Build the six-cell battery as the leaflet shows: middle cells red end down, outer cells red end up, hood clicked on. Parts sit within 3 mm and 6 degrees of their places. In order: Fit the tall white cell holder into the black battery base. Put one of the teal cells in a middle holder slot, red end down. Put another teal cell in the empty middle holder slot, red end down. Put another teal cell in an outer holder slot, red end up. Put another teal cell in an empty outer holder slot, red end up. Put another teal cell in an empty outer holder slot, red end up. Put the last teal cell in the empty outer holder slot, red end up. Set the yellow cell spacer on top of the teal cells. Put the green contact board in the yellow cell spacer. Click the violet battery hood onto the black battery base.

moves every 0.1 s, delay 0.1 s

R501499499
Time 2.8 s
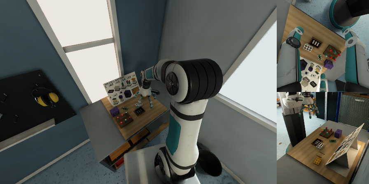C544 R514649381500600500403500476158t500410647i585472647m553573647r447573647l415472647e533533296

B502496500
B508485500
B516471500
B523460500
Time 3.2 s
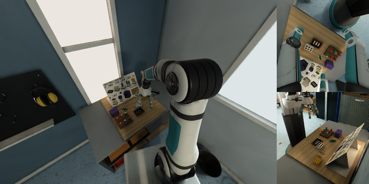C544 R515648382500600500403500476158t500410647i585472647m553573647r447573647l415472647e535532298

B527455500
B526455501
B523460501
B517470500
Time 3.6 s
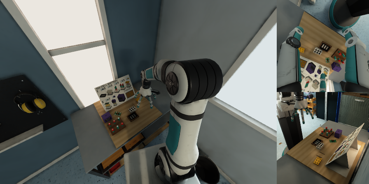C545 R513649381500600500403500476158t500410647i585472647m553573647r447573647l415472647e532533296

B510483500
hold
hold
hold
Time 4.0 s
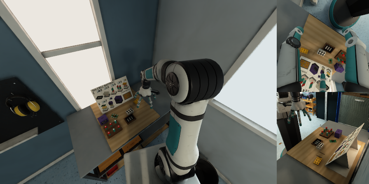C544 R513649380500600500403500476158t500410647i585472647m553573647r447573647l415472647e533532296

hold
hold
hold
hold
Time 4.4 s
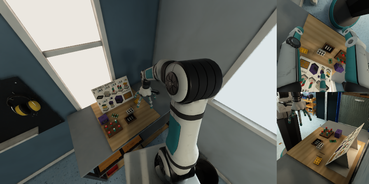C544 R514649381500600500403500476158t500410647i585472647m553573647r447573647l415472647e533533296

hold
hold
Ri505499498l495499498
Ri513496493l487496493
Ri519494489l481494489
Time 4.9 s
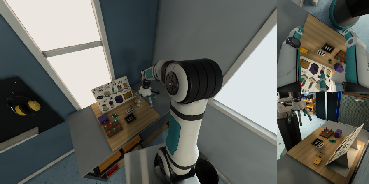C544 R514649381500600500403500476158t500410647i588472646m553573647r447573647l412472646e533533296

Ri518494488l482494488
Ri513496491l487496491
Ri509497493l491497493
Ri506498495l494498495
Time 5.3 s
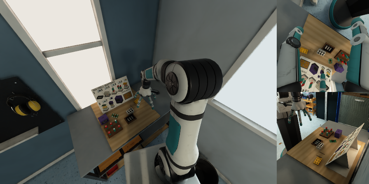C544 R514649381500600500403500476158t500410647i607465634m553573647r447573647l393465634e533533296

Ri505498496l495498496
R501500500t500502500m499499500r501499500
R498506501500503500500t500505500m497496500r503496500
R493513504500507500500t500508500m495493500r505493500
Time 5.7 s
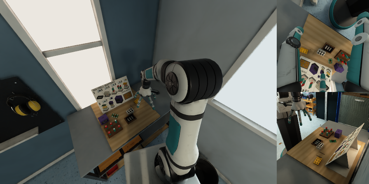C544 R513649381500600500403500476158t500411647i613463629m553572647r447572647l387463629e533533297

R487522508500512500500t500510500m494492500r506492500
R482531511500516500500t500510500m494491500r506491500
R480535512500518500500t500508500m494491500r506491500
R479535513501519500500t500506500m494491500r506491500
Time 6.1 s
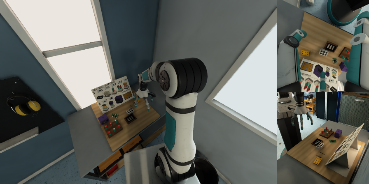C544 R507661385500600499400500496137t500423647i613463629m545562647r455562647l387463629e528538309

R479535512501519501500t500505500m494491500r506491500
R480535512501519501500t500506500m493491500r507491500
R480536513501519500500t500507500m493491500r507491500
R480536513501518500500t500508500m493491500r507491500
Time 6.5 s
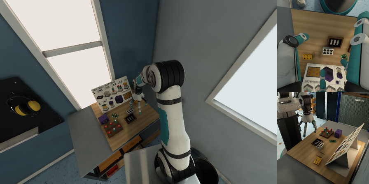C544 R497677391500600499403501526115t500431647i613463629m538551647r462551647l387463629e521547321

R479535512501518501500t500508500m493491500r507491500
R480535513501519501500t500508500m493491500r507491500
R480536513501519501500t500508500m493491500r507491500
R480536512501518501500t500508500m497496500r503496500
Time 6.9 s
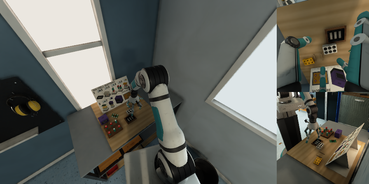C544 R488693397500600500415500552091t500440647i613463629m530541647r470541647l387463629e514560332

R481535511500518500500t500509500m497496500r503496500
R483534511500517500500t500510500
R488527508501514501500t500501499m499498499r501498499
R494518504501509501500t500507498i498501501m495493498r505493498l502501501
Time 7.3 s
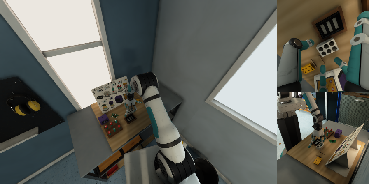C544 R479709402501600499431501573076t500451647i613463629m526536647r474536647l387463629e508573339

R499507501501504501500t500502500i499500500m500499500r500499500l501500500
R501501499t500504500
Rt500502500i501500499m500499500r500499500l499500499
R501499499500500500500t500502500m501501500r499501500
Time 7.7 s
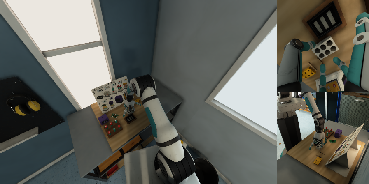C544 R478712403500600500436500577070t500454646i611464630m525534646r475534646l388464630e507574340

hold
Ri501500500l499500500
hold
Rr500501500
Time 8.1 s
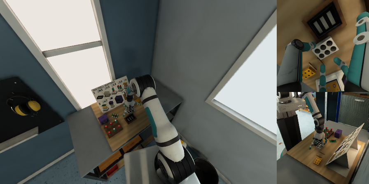C544 R478712403500600500436500577070t500456646i613463629m525534646r475534646l387463629e507574340

hold
hold
R501498499
R502498499
hold
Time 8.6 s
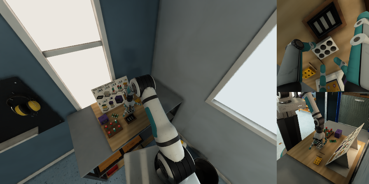C544 R478712403500600500436500577071t500456646i613463629m526535646r475535646l387463629e507574339

hold
hold
R501507499
R500515499t500501500m499499500r501499500
R500517499t500505500m497496500r503496500
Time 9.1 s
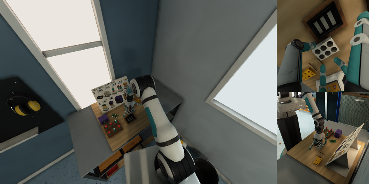C544 R478715403500600500436500577071t500456646i613463629m525535646r475535646l387463629e507576341

R501513500t500508500m495493500r505493500
R501507499t500510500m497496500r506492500
Rt500504500m497496500r503496500
R501499499t500504500m497497500r502497500
